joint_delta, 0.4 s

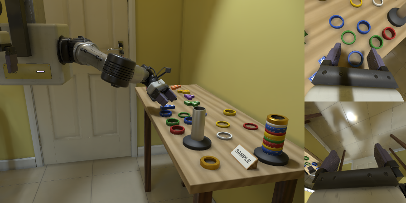R joints 107 5 -85 91 108 -96 88, 441 83 275, 0 0 -100, 0 -100 0, 94. L joints 86 29 114 139 157 101 -114, 120 637 73, 43 66 -61, 84 -55 0, 72. Torso joints 229. Base. Camera 1143 534 394, -95 3 -31, 3 100 1

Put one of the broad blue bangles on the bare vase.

R500500500499500500500500 L526550531480488551400500 B500500500
